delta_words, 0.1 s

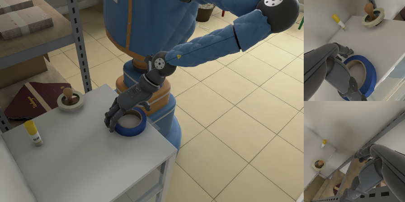R -222 245 748, 0 100 0, -75 0 -66, 96, tips 17 -13 122, 29 106 124, 6 107 125, -18 107 121. L -43 607 518, 0 100 0, 90 0 44, 96, tips 17 24 116, 30 -116 119, 6 -118 118, -19 -117 115. Camera 633, 4 72 70, 100 -5 0

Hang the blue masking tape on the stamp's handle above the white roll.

R right 0 tipaway 0 L down 10 tipaway 0 close 1t500496501i500503501m500503502r500504503
